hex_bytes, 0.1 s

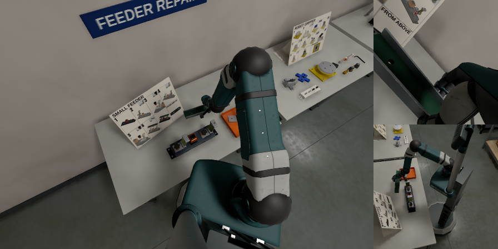R 128 844 520, 17 98 7, -36 -1 93, 44, tips 16 15 124, 20 74 125, 4 74 125. Base. Head 19 65. Camera 1866, 0 90 43, 100 0 0

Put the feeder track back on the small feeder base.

8A572679B7F47FE7C8B31800800800800800800800800800800800800800800
